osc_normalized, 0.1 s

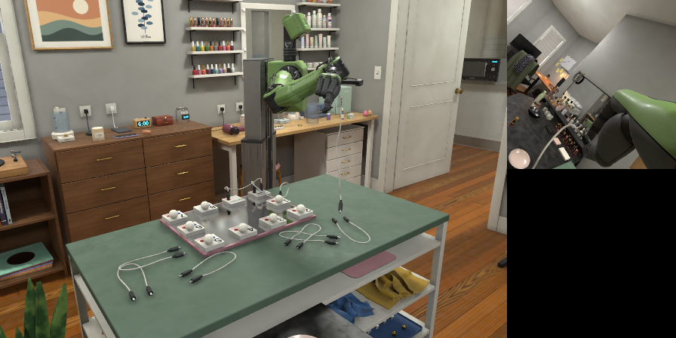R 366 -823 1241, -10 -61 -78, 6 -79 61, 0, tips 13 37 124, 16 59 125, 7 44 65, -10 42 58. Base. Camera 551 -1989 1415, -32 90 -29, 94 33 -2

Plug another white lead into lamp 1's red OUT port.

[0.041, 0.009, 0.000, -0.015, -0.040, 0.019, 1.00, 0.000, 0.000, 0.000, 0.000, 0.000, 0.000, 0.000, 0.000, 0.000, 0.000, 0.000, 0.000, 0.000, 0.000, 0.000]
